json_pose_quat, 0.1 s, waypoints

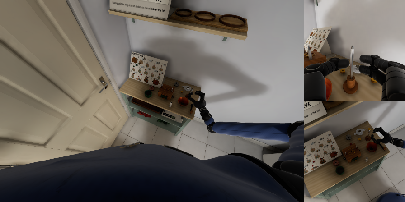R 758 -325 124, 95 32 -1, 32 -95 0, 24, tips 0 -24 159, 15 22 160, -15 23 160. Base. Camera 123 0 930, 51 7 -86, 13 -99 -1
{"arm": {"position": [0.758, -0.325, 0.124], "rotation": [0.116, -0.701, -0.114, -0.694], "gripper": 0.024, "thumb": [0.000, -0.024, 0.159], "index": [0.015, 0.022, 0.160], "middle": [-0.015, 0.023, 0.160]}, "base": [0.000, 0.000, 0.000]}

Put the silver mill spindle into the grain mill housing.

{"arm": {"position": [0.754, -0.311, 0.125], "rotation": [0.008, -0.732, -0.007, -0.682], "gripper": 0.023, "middle": [-0.015, 0.022, 0.160]}, "base": [0.000, 0.000, -0.001]}
